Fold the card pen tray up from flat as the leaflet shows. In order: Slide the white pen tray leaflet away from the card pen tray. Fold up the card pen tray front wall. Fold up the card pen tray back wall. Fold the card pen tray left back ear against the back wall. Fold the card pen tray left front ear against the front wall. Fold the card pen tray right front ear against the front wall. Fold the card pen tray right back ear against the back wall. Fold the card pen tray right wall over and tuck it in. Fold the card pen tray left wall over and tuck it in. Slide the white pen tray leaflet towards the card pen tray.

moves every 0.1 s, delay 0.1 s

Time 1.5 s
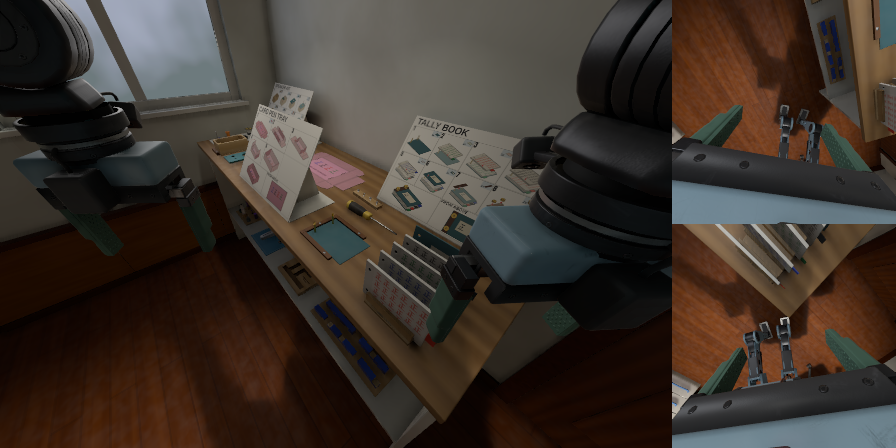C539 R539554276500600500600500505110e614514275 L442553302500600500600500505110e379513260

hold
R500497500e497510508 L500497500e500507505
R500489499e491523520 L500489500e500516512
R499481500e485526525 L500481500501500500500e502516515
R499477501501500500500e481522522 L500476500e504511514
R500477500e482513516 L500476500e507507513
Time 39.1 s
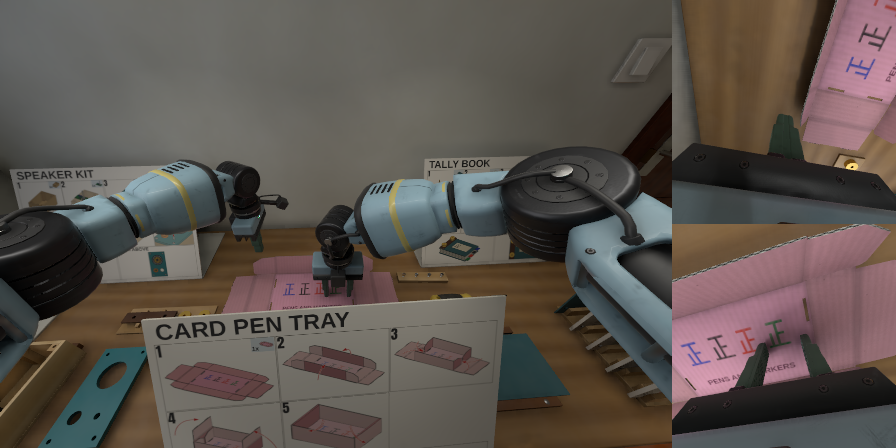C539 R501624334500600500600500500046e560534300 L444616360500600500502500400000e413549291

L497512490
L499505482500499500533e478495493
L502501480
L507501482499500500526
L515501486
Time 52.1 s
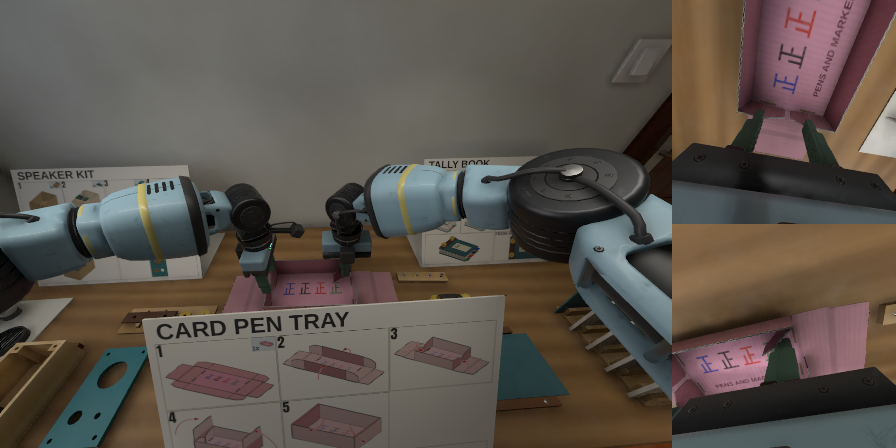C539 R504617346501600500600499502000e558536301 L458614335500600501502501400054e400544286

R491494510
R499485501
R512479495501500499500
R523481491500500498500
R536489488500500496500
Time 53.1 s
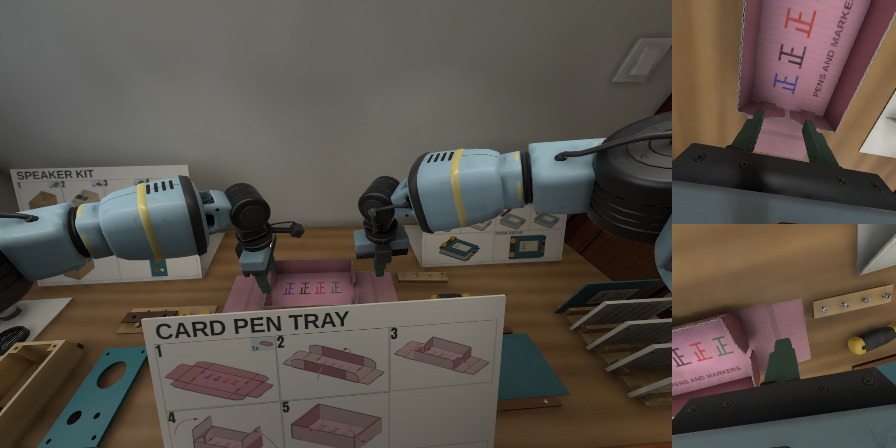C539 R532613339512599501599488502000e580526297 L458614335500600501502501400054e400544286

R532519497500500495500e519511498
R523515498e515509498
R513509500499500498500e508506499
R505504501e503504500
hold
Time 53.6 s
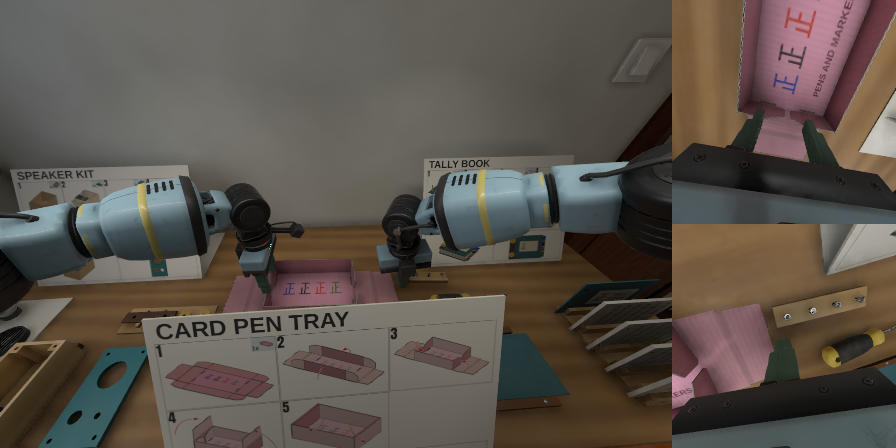C539 R543619337518598500598482502000e587530296 L458614335500600501502501400054e400544286

hold
R500507502
R500514502
R500517501
R498514501
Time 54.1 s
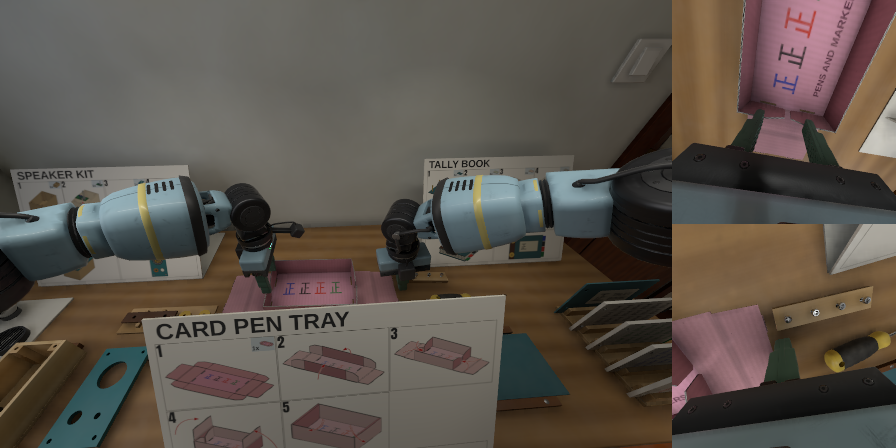C539 R543624337518598500598482502000e586533297 L458614335500600501502501400054e400544286

R496508502
R494505502
R491504502
R489503501500500501500
R491501501
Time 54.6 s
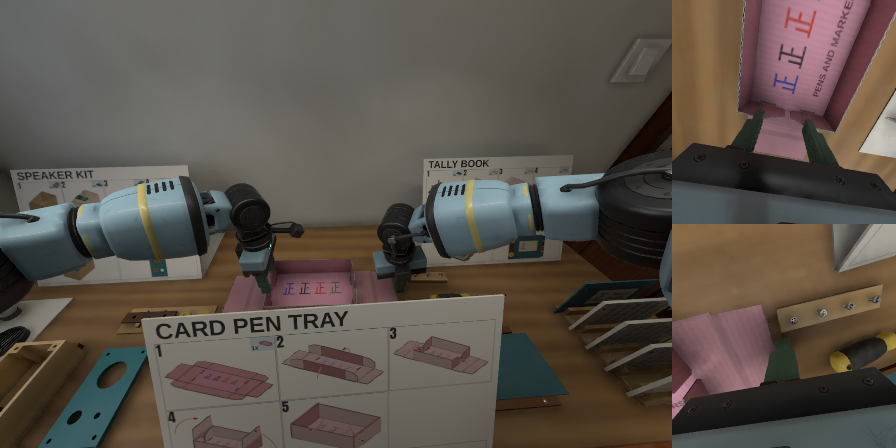C539 R541624337519598500598481502000e584534298 L458614335500600501502501400054e400544286

R495498501
R495494501500500504500
R494491501500500508500
R492490501499500512500
R489489501499500516500
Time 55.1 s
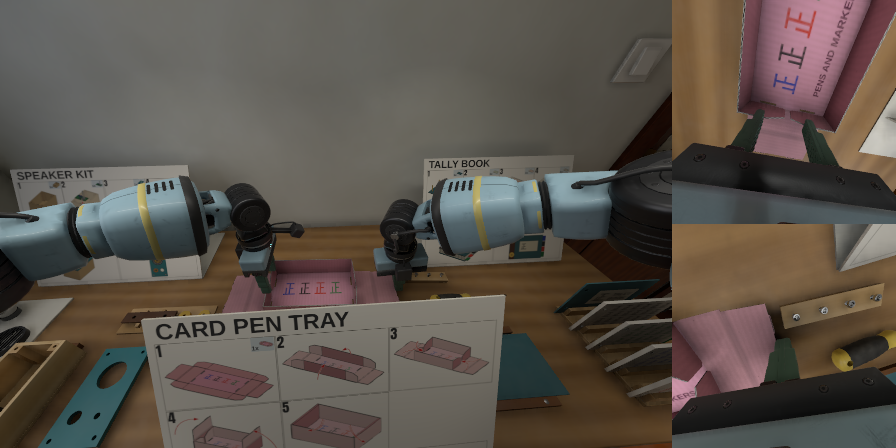C539 R540621337510599500599490502000e588533296 L457614335500600501502501400054e400544286

R488489501499500519500
R487490501499500519500
R488498501500500514500
R490506501500500509500
hold
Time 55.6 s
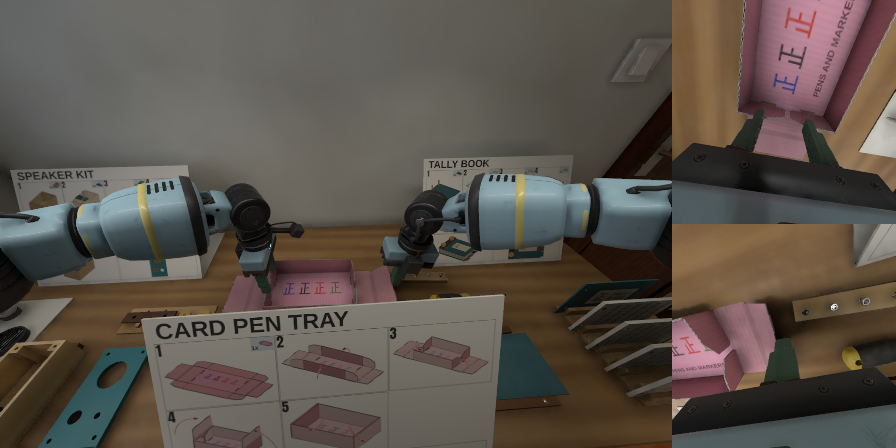C539 R536617337485599500599515501000e599536292 L457614335500600501502501400054e400544286

hold
R497503502
hold
R498501502
R495495501
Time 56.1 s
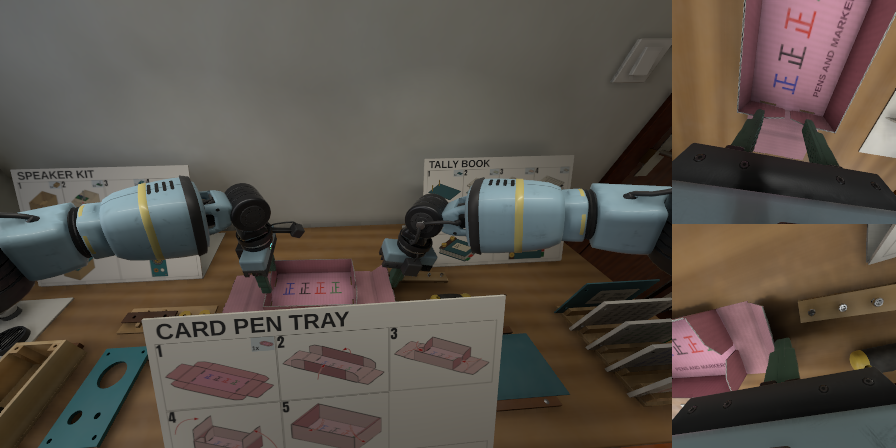C539 R536618337484599500599516502000e599537292 L458614335500600501502501400054e400544286

R492489501e496491501
R488485501e492489503
R484483501e490490503
R480483501e489490503
R478484501500500500512
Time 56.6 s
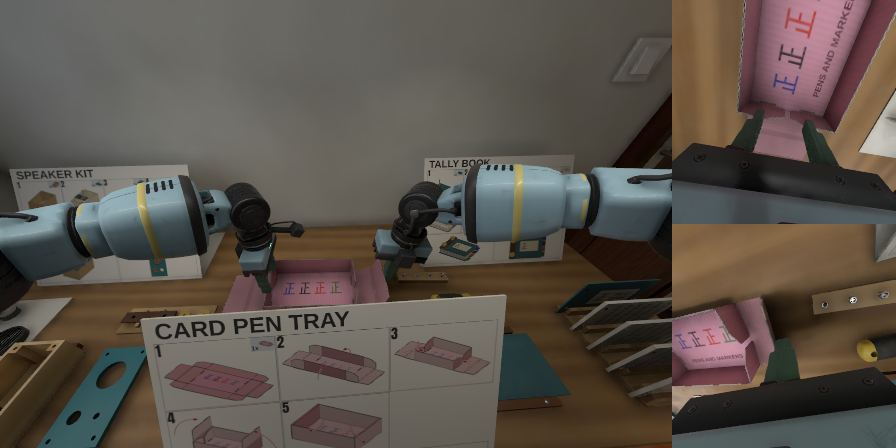C539 R529610337483599500599517502000e595531293 L458613335500600501502501400054e400544286

R477487501
R477491501500500500521
R477495501
R477499501
R476504501
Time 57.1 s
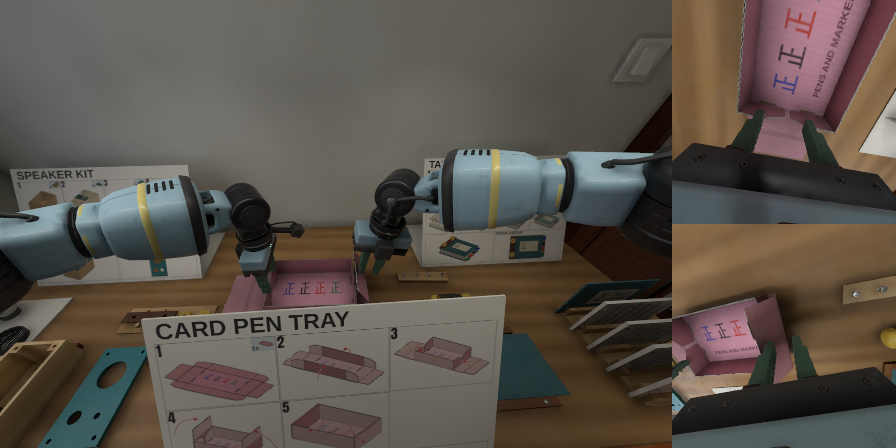C539 R517605336483599500599517502024e587529296 L458614335500600501502501400054e400544286

R476508501499500499503
R481512501500500493500
R487514501500500488500e464497506
R492513502500499488500
R496512502500500491500
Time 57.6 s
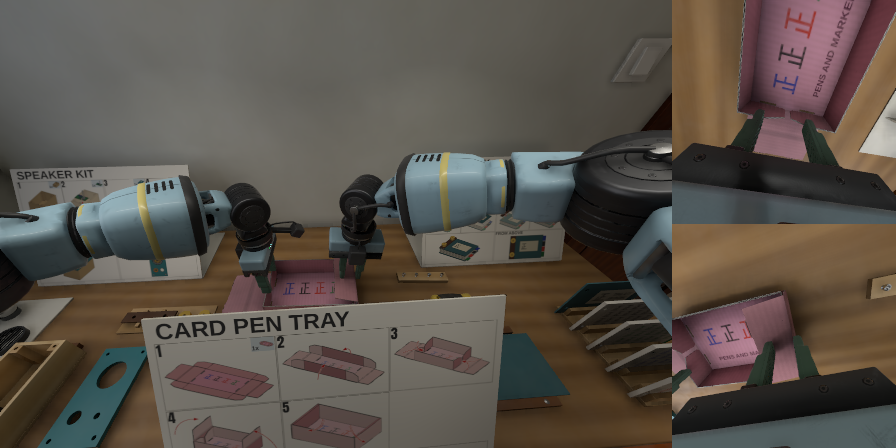C539 R508610336497600500600503502027e571530299 L458614335500600501502501400054e400544286

R496513502
R495515501
R496515501
hold
hold
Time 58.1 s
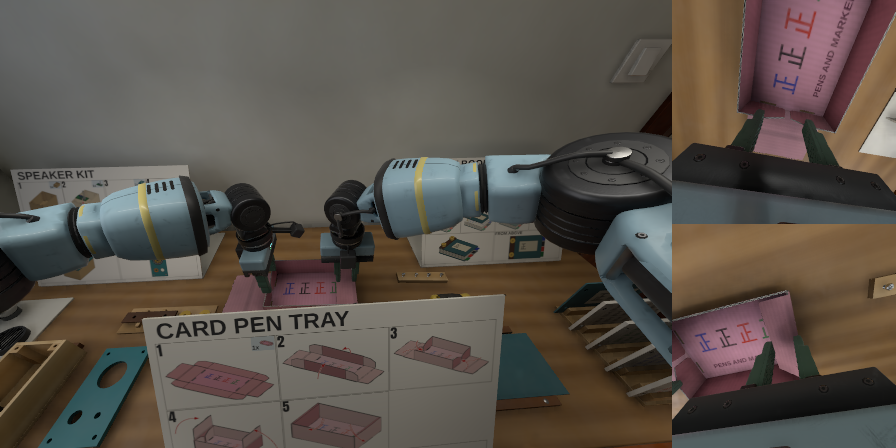C539 R506612337501600500600499501028e567531300 L458614335500600501502501400054e400544286

hold
R502505501500499493500
R506501502500499488500
R511500502499500495500
R517500502499500506519
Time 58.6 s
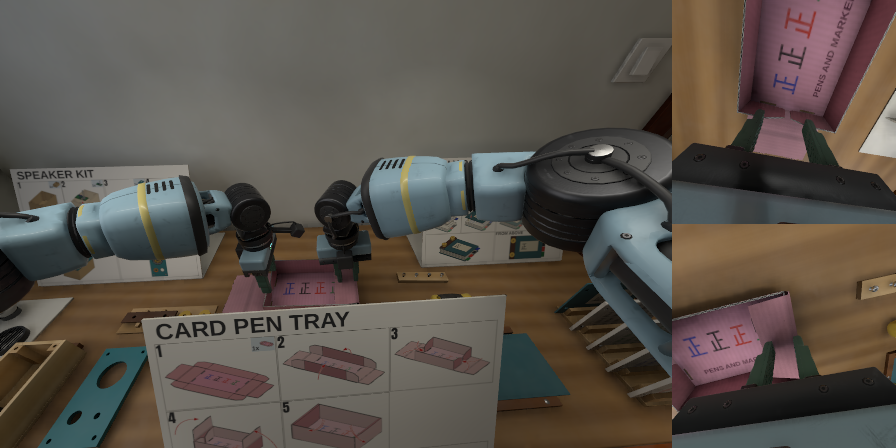C539 R509611336512599500599488502027e564529300 L458614335501600501502501400054e400544286

R518503502500500513500
R513504502500500515530
R506504502499500510500
hold
hold
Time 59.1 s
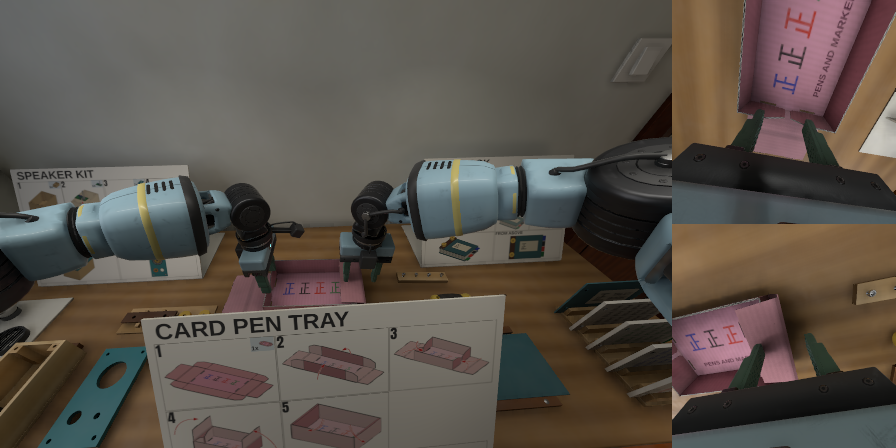C539 R515612336493600500600507502057e578531299 L458614335500600501502501400054e400544286

R500502502500500501500
R500504502500500508500
R501506502499500515500e527511495
R502506501499500518500e532514493
R501506501499500517500e530516492
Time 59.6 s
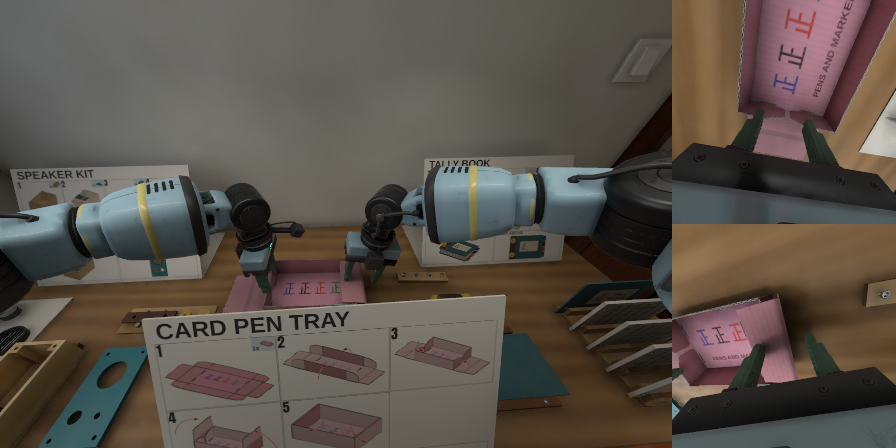C539 R515613336475597500597525502057e588535297 L458614335500600501502501400054e400544286

R493504501499500511500
R486501501500500504490
R482500501500500496500
R484499502500500489483 L498514499
R491503502500500484500 L498510499
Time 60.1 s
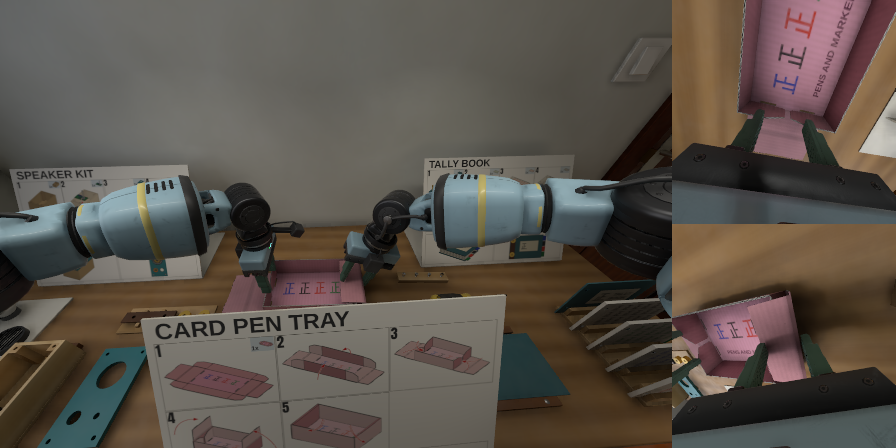C539 R509613336473596499596527502036e585536298 L458613335500600501502501400054e400544286

R499507502500500482493 L498507499
R502511501501500482500
R503512500501500484495 L499507500
R506508501500500488500
R508504501500500493488
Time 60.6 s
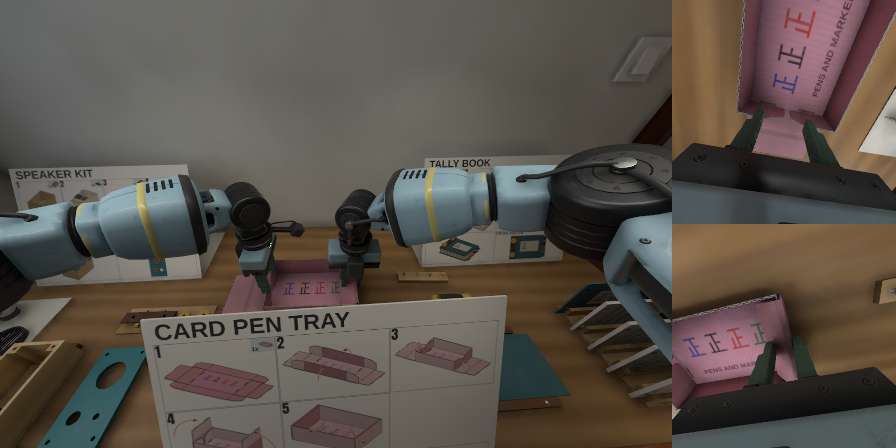C539 R510617336501600500600499502025e570533300 L458613335500600501502501400055e400544285

R507502501500500496500
R504500501500500497493
R503500501500500497493
R503501501500500496494 L498505499
R503503501500500492495e485495500 L499499499
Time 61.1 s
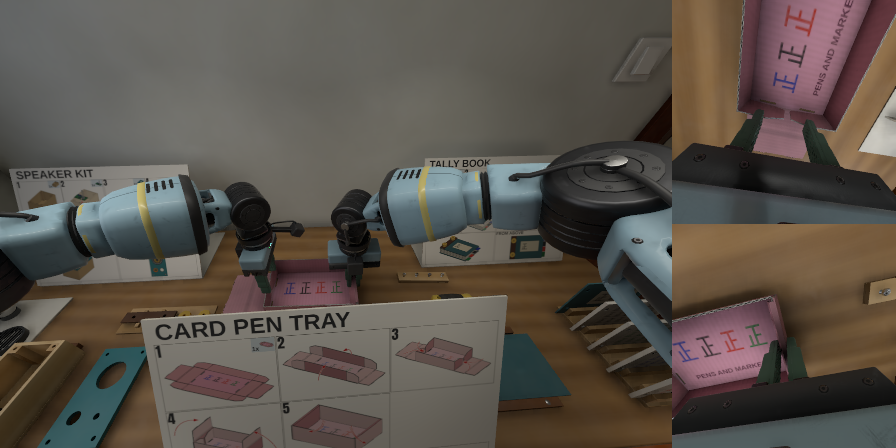C539 R511616336505600500600495502010e569533300 L458613335500600501502501400056e400544285

R503505501500500489495 L499492499499499501500
R502506500501500486500 L496488499500492500500
R502507499501500485500 L493489498500486500500
R503509499501500484500 L494495499500490500500
R503510499501500485495 L498499500500496500500
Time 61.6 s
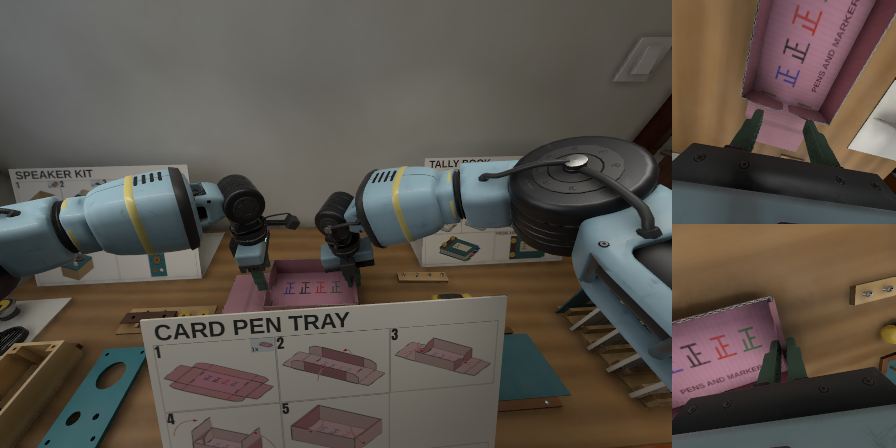C539 R512617337524597501597476502011e557532300 L456609334500600500516500401056e398542284

R502510499500500489495
R502510499500500494494
R502510499500500496494
R502510499500500497494
hold
hold
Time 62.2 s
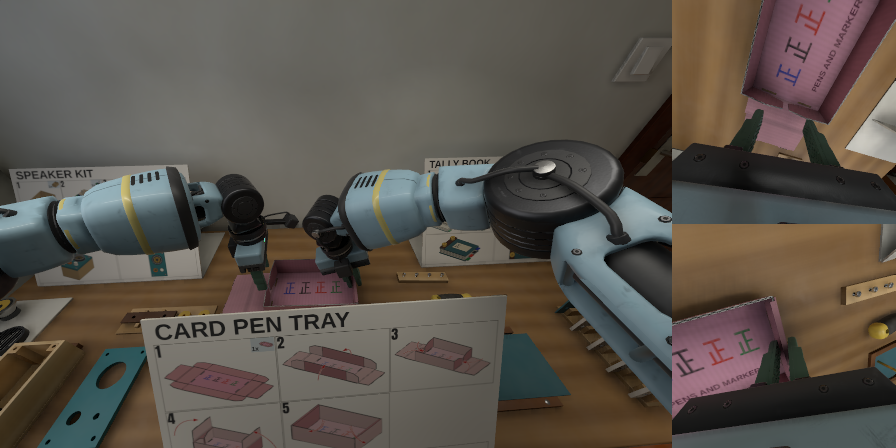C539 R512617337531595501595469502013e553532300 L456609334500600500517500401056e398542284

R501508499500500499510 L492500501500489501489
R501506499500500501519 L484499501500478502477e492494495
R499497500500500503500 L479498500500473502500
R498495500500500505510 L480499499501472502482
R495503500500500514500 L480502499501472503500
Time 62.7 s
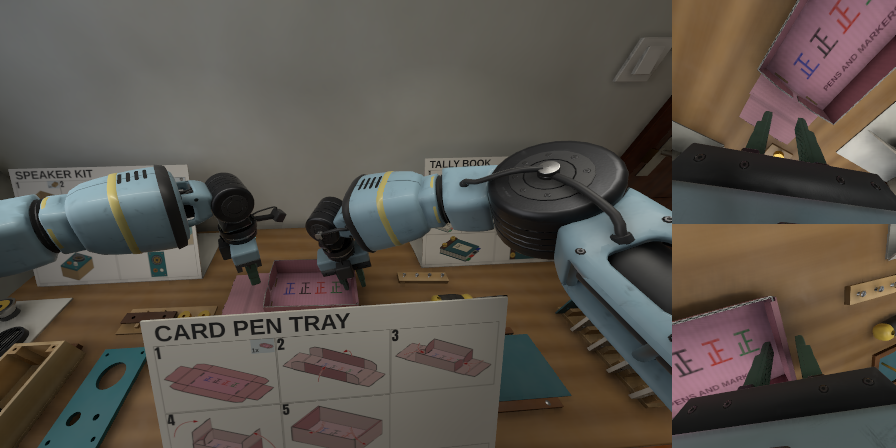C539 R512618336527596501596473502042e556533300 L448608334497600500551502414023e394541282

R492511500499500521500 L480504500501472503494
R494514500499500517500 L479508500501472503500e492499495
R496514500500500509500 L479511500502472504495
R497514499 L478512500503472504500
R499514500 L479514500503472504496
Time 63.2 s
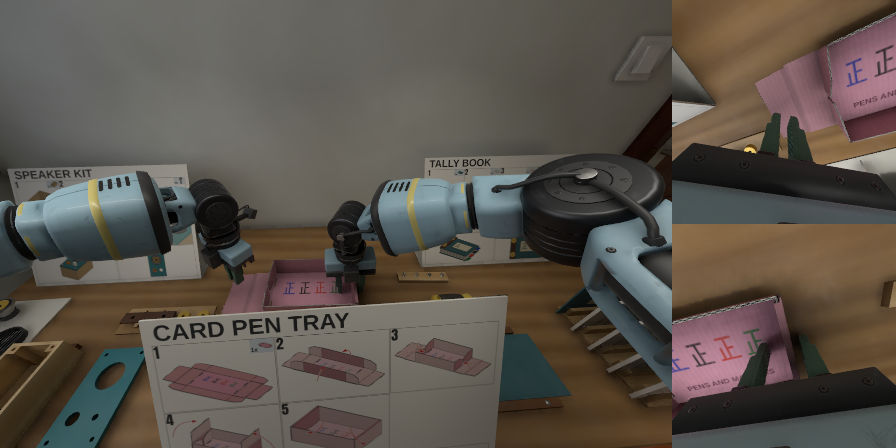C539 R509624336504600500600496502041e566537300 L436612334490599501587509452012e390541279

R500513500500501500503 L480515500503472503500
R501512500499501500503 L479516500503473503495
L480515501503475504500e496502497
R500512500 L483513501502478503500
R500512500500500498500 L490507502501486502500
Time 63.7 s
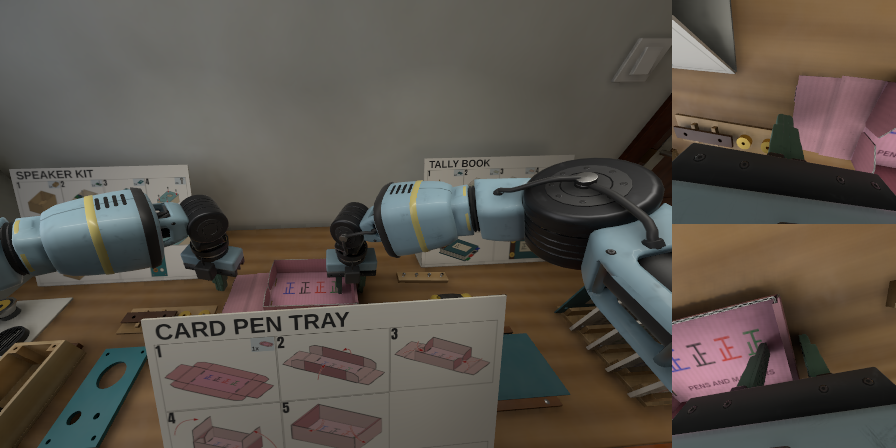C539 R509624337502600500600498502043e567538301 L426620333483599500599517498000e387544278

L496504501
hold
hold
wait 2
L500507501
L501513500
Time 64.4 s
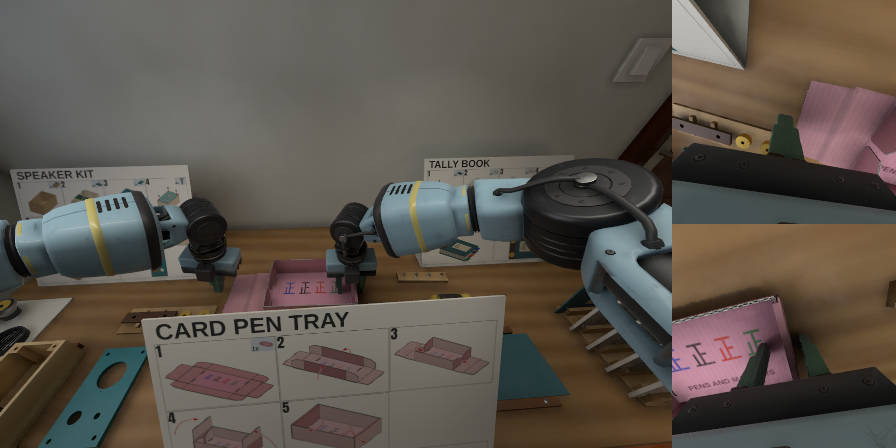C539 R509624337502600500600498502043e567537301 L425621333482598499598518502000e387545278

L501516500
L501513502
L503508502
L506504502
L508503502500500499500
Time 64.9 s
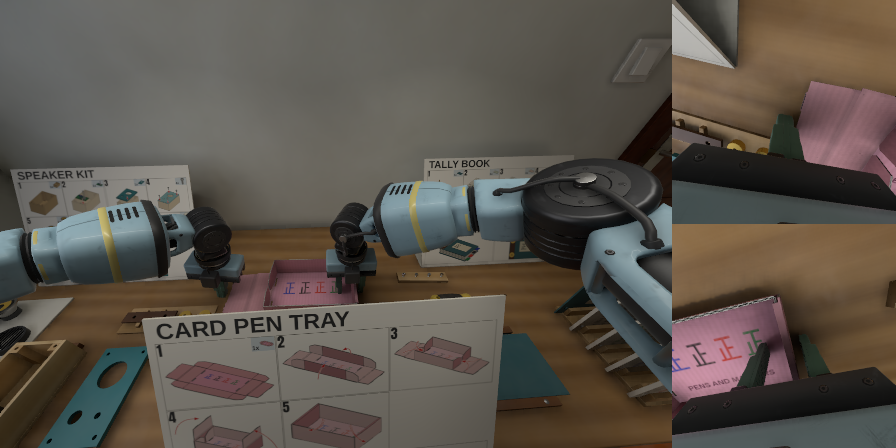C539 R510624337503600501600497502043e567538301 L426626333482598499598518502000e388547279

L510502502
L507500501
L504497501500500499500
L504493501500500496500
L505491501500500493500
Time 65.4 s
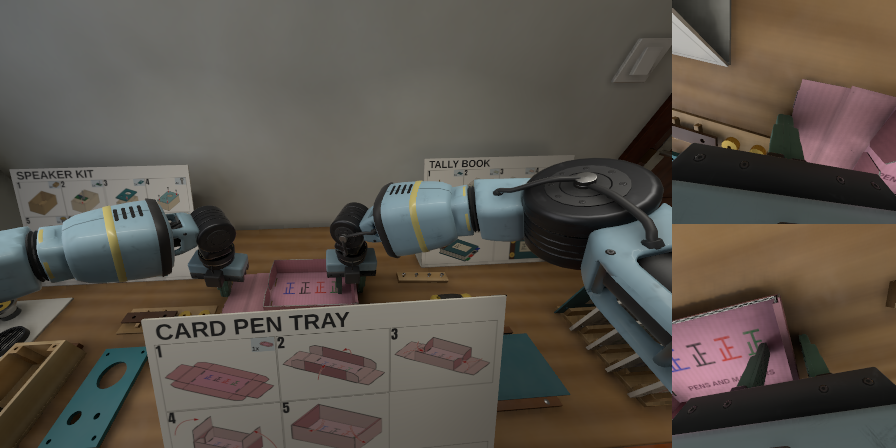C539 R510624337503600500600497502043e567537301 L428624333484599499599516503000e388547279

L507490501500500488500
L509489501500501484500
L510489501500501482500e485500488
L511491501500500482500
L510498501500500486500
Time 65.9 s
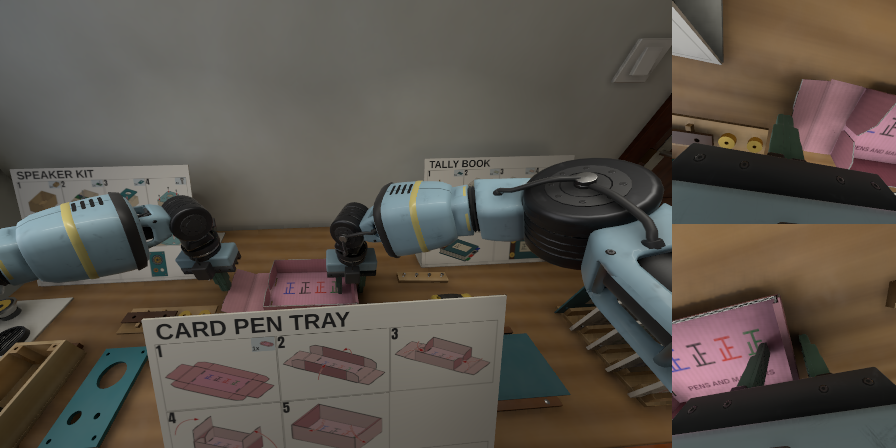C539 R510624337503600500600497502043e567537301 L431618333510600500599490503000e381547273

L507505501500500491500
L506507501
hold
hold
hold
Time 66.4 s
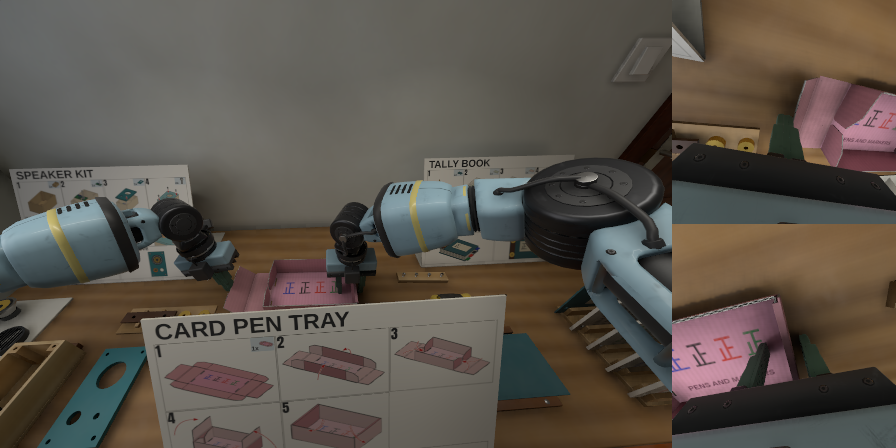C539 R509624337502600500600498502043e567537301 L433619333517599500598483503000e380548272

L504496501
L507489501
L512484501
L515483502
L519483502
